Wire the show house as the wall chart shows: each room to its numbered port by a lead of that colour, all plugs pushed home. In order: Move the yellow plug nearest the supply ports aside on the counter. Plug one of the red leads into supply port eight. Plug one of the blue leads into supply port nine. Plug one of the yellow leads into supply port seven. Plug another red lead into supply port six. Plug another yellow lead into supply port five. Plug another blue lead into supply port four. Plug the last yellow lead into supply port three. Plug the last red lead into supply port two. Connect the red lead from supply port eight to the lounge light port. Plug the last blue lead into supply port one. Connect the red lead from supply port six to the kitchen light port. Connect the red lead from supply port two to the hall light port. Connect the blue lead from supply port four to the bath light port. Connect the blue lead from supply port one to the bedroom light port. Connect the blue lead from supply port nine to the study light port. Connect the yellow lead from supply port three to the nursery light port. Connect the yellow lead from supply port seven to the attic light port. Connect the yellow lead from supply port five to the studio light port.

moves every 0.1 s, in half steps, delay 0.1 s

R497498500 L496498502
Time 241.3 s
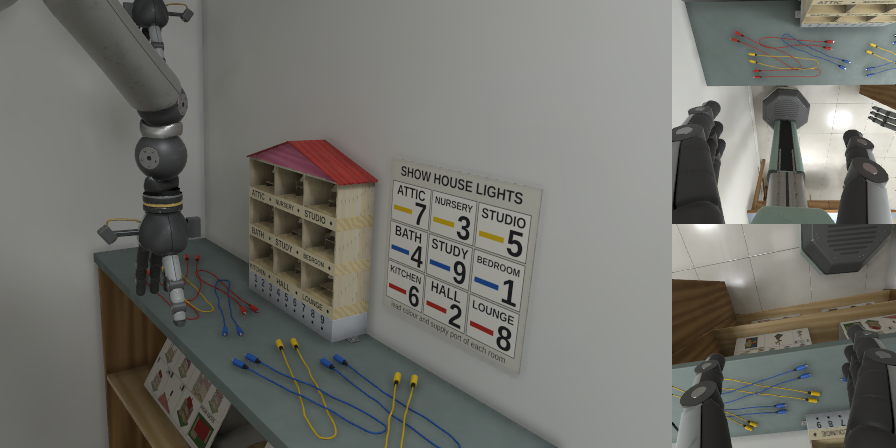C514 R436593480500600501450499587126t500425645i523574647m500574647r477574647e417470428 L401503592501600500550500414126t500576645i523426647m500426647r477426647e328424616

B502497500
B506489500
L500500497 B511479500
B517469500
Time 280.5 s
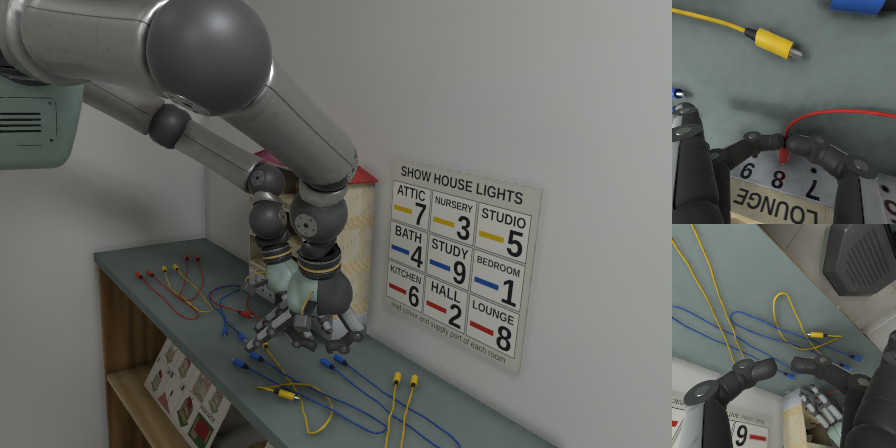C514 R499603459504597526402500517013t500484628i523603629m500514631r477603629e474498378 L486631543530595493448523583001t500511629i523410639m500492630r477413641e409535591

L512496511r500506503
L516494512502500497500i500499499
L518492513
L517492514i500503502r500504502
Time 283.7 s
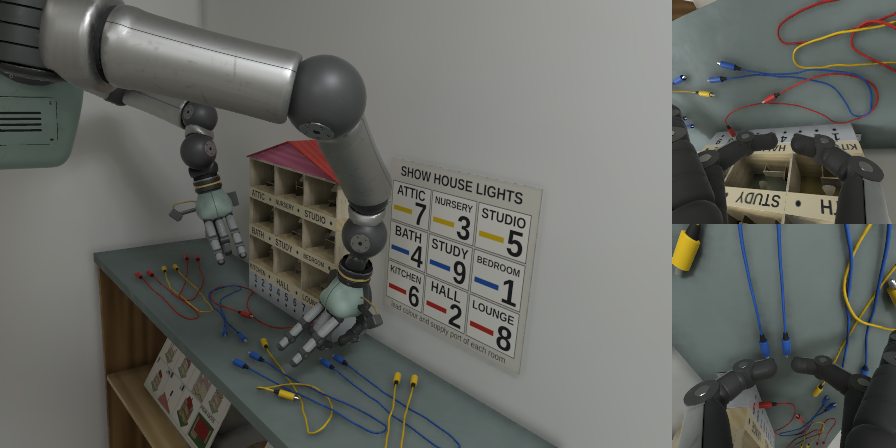C514 R504623506482596519419497441013t500484628i523603629m500514631r477603629e497508434 L440602577527596494476513596012t500516629i523398629m500486630r477398629e364512624

L406500581507520500500
L403500581507520500500
L405498582507520500500
L403498581506520502500
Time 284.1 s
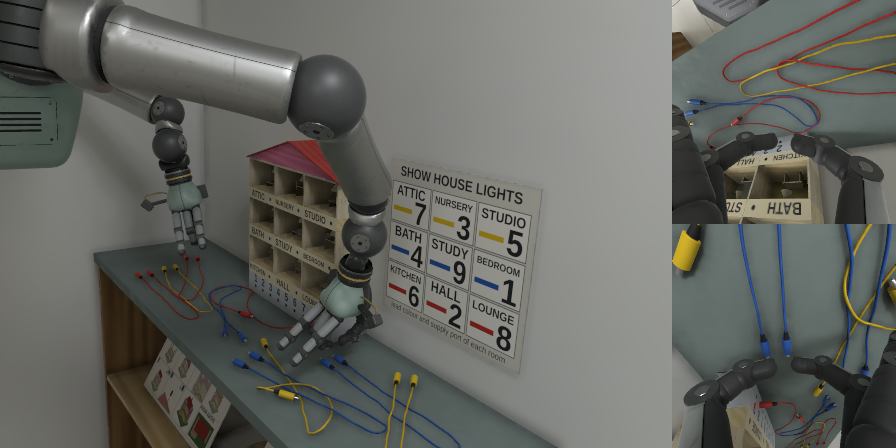C514 R504623506482596519419497441013t500484628i523603629m500514631r477603629e497508434 L419602595526596494491508599012t500516629i523399630m500486630r477398629e337505625

L404498579506520499500
L406500581506520499500
L406500581507520500500
L410498578506518499500
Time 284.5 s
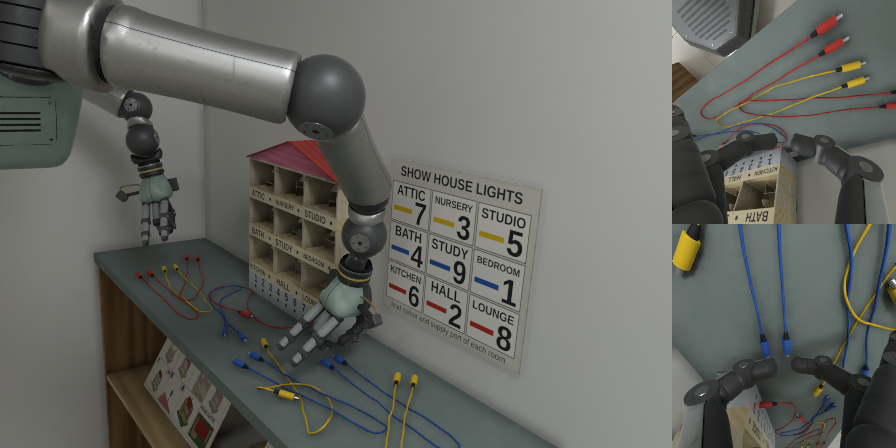C514 R504623506482597519419497441013t500484628i523603629m500514631r477603629e497508434 L398602613525597495506504600012t500516629i523399630m500486630r477398629e315497619

L415498572506516499500
L430498558506514499500
L449498540506510499500
L471498524503506500500
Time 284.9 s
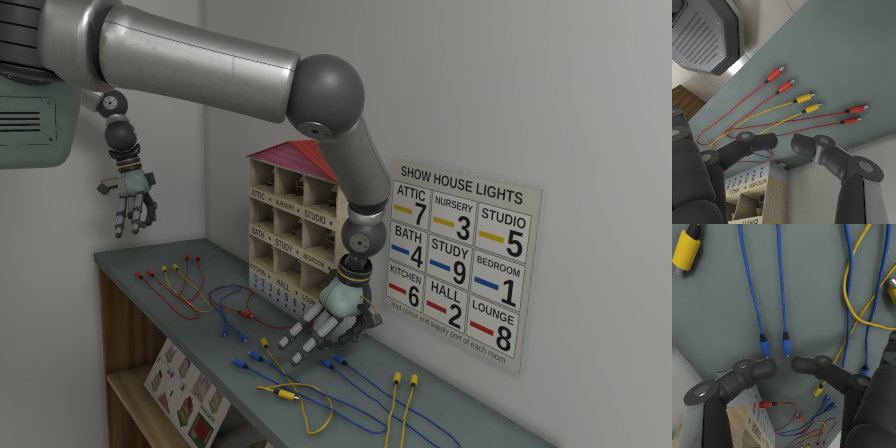C514 R504623506482597519419497441013t500484628i523603629m500514631r477603629e497508434 L383602626525597496516500599012t500516629i523399630m500486630r477398629e304491613

L487498508
hold
hold
hold
hold
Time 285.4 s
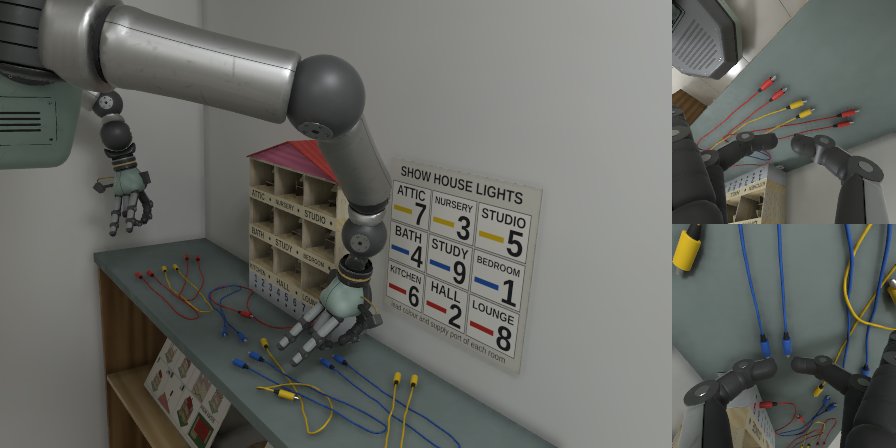C514 R504623506482597519419497441013t500484628i523603629m500514631r477603629e497508434 L381602628525597495517500598012t500516629i523399630m500486630r477398629e303490613

hold
R499498494 L501498496
L502498494
hold
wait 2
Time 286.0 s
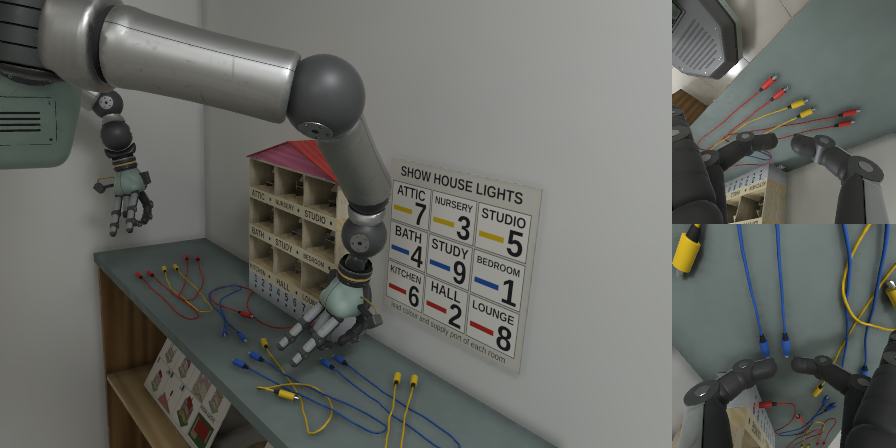C514 R504623505482597519419497441013t500484628i523603629m500514631r477603629e497508434 L381602627525597495517500598012t500516629i523399630m500486630r477398629e303490613

R499502494500502500500
R499510492500504500500
R499520492
R497528493500502500500
R499534494
